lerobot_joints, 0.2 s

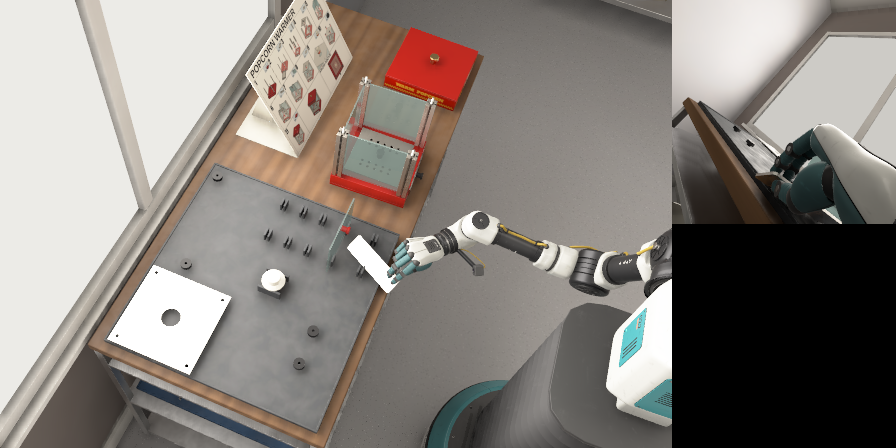R joints 10 18 91 98 -49 -80, 543 -137 42, 55 56 -62, 38 50 78, 0, tips 15 38 124, 25 51 125, 5 52 124, -10 43 56, -22 42 51. Torso joints 342. Base. Camera 531 684 1583, 11 -51 -86, -94 -34 8
{"j1.pos": 10.2, "j2.pos": 18.4, "j3.pos": 91.2, "j4.pos": 98.0, "j5.pos": -48.6, "j6.pos": -79.8, "grip.pos": 0, "thumb_x.pos": 14.6, "thumb_y.pos": 37.7, "thumb_z.pos": 123.8, "index_x.pos": 24.5, "index_y.pos": 51.4, "index_z.pos": 124.9, "middle_x.pos": 5.3, "middle_y.pos": 52.0, "middle_z.pos": 124.2, "ring_x.pos": -9.8, "ring_y.pos": 42.8, "ring_z.pos": 55.8, "little_x.pos": -21.8, "little_y.pos": 41.8, "little_z.pos": 50.8, "t1.pos": 342.0, "forward.pos": 0.0, "left.pos": 0.0, "turn_left.pos": 0.0}

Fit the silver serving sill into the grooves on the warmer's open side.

{"j1.pos": 10.9, "j2.pos": 15.9, "j3.pos": 96.7, "j4.pos": 80.5, "j5.pos": -51.9, "j6.pos": -66.5, "grip.pos": 0, "thumb_x.pos": 16.5, "thumb_y.pos": 54.9, "thumb_z.pos": 117.6, "index_x.pos": 21.3, "index_y.pos": 41.3, "index_z.pos": 120.6, "middle_x.pos": 5.8, "middle_y.pos": 45.8, "middle_z.pos": 120.2, "ring_x.pos": -9.9, "ring_y.pos": 43.0, "ring_z.pos": 55.7, "little_x.pos": -21.5, "little_y.pos": 41.8, "little_z.pos": 50.7, "t1.pos": 342.0, "forward.pos": 0.0, "left.pos": 0.0, "turn_left.pos": 0.0}
